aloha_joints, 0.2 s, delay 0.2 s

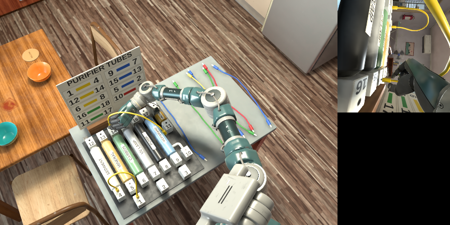R joints 72 51 -97 56 -5 58 14, 670 -237 893, 73 42 -54, -37 90 21, 6, tips 15 32 125, 15 62 126, 7 43 74, -10 40 66, -21 39 60. Torso joints 689. Base. Camera 131 190 2092, 25 -43 -87, -87 -49 -1
[1.261, 0.892, -1.691, 0.981, -0.086, 1.017, 0.236, 0.06, 0.015, 0.032, 0.125, 0.015, 0.062, 0.126, 0.007, 0.043, 0.074, -0.010, 0.040, 0.066, -0.021, 0.039, 0.060, 0.689, 0.000, 0.000, 0.000]

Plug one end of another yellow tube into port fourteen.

[1.261, 0.892, -1.692, 0.981, -0.085, 1.017, 0.236, 0.00, 0.015, 0.037, 0.124, 0.016, 0.055, 0.126, 0.007, 0.043, 0.074, -0.010, 0.040, 0.066, -0.021, 0.039, 0.060, 0.689, 0.000, 0.000, 0.000]
